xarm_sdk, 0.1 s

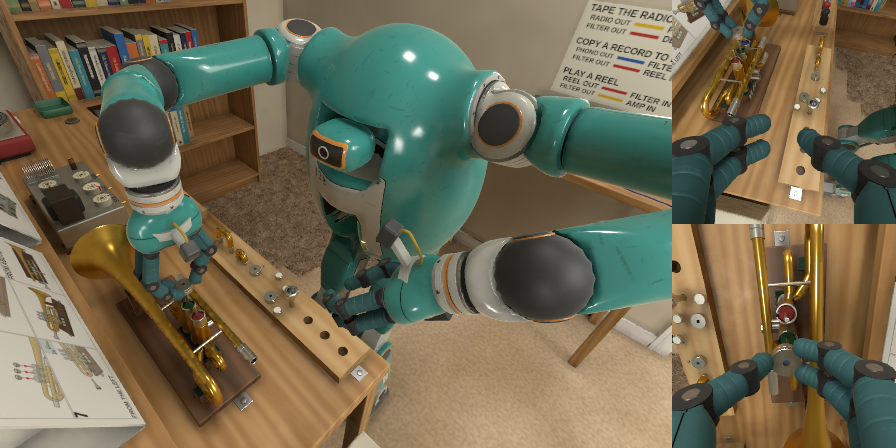R 480 6 983, 0 -1 -100, 100 -1 0, 15, tips 0 -17 145, 12 15 146, -12 16 147. L 355 211 1034, 13 -76 -64, -98 -18 1, 21, tips 0 19 146, 12 -19 147, -12 -18 146. Base. Camera 599 397 1397, -58 -51 -63, -69 72 6
right.set_servo_cartesian([479.7, 5.8, 982.9, 179.9, 0.5, 89.2])
right.set_gripper_position(102)
right.move_thumb(0.0, -16.8, 145.5)
right.move_index(11.5, 15.1, 146.2)
right.move_middle(-11.5, 15.8, 146.6)
left.set_servo_cartesian([354.7, 211.3, 1034.2, 179.0, -50.0, -79.0])
left.set_gripper_position(140)
left.move_thumb(0.0, 19.5, 145.8)
left.move_index(11.5, -18.5, 146.6)
left.move_middle(-11.5, -18.4, 146.1)
base.move(0.0, 0.0, 0.0)

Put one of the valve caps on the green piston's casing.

right.set_servo_cartesian([480.8, 6.2, 981.9, 179.8, 0.5, 89.1])
right.set_gripper_position(5)
right.move_thumb(0.0, -7.2, 142.1)
right.move_index(11.5, 9.8, 144.2)
right.move_middle(-11.5, 6.8, 143.7)
left.set_servo_cartesian([355.0, 211.4, 1033.8, 178.9, -50.0, -79.0])
left.set_gripper_position(142)
left.move_index(11.5, -18.8, 146.5)
left.move_middle(-11.5, -18.5, 146.1)
